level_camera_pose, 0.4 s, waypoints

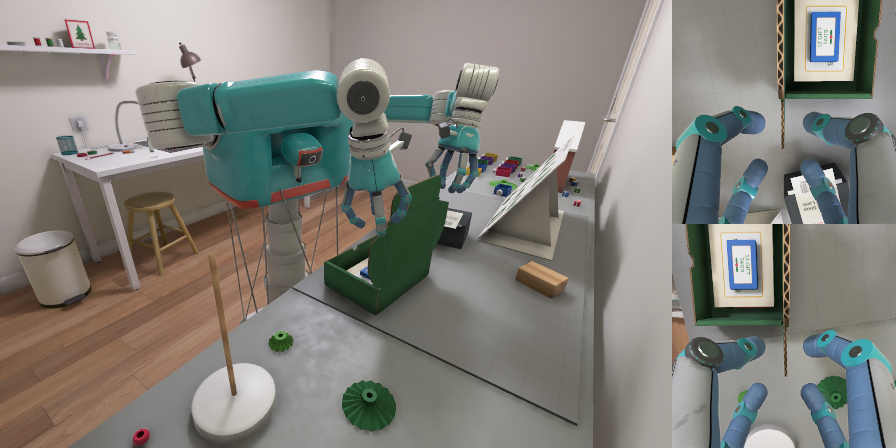R 76 234 517, 18 96 19, 3 19 -98, 43, tips 0 -28 123, 28 0 123, 0 29 123, -28 0 123. L 250 232 699, -18 97 -18, -98 -18 0, 43, tips 0 28 123, 28 0 123, 0 -28 123, -29 0 123. Base. Camera 464, 1 43 90, 100 -2 0
R519559379518596519503519402043t500500500i500500500m500500500r500500500 L562558425482597482402482500043t500500500i500500500m500500500r500500500 B500500500

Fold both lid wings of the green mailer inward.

R518567380518597519503519402036t500504500i495500500m500496500r504500500 L562565424483597482402482500035t500496500i496500500m500504500r505500500
